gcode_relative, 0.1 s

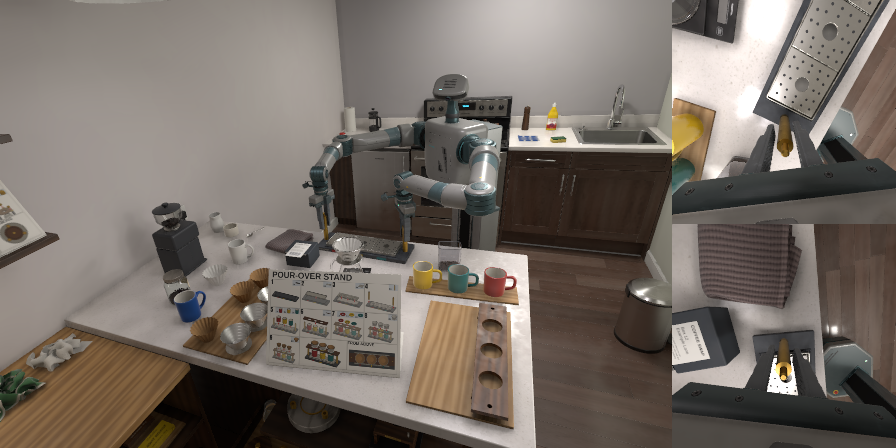R 728 -64 101, 0 0 -100, -88 -47 0, 33. L 466 234 98, 0 0 -100, -23 -97 0, 33. Base. Camera 1239 1510 923, -30 -84 -45, -92 38 -10

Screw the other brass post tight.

T1 G91 G1 X0.0 Y0.0 Z0.0 A0.0 B-0.1 C11.7 S33.2
T2 G91 G1 X0.1 Y0.8 Z0.0 A0.5 B-0.1 C11.7 S33.3
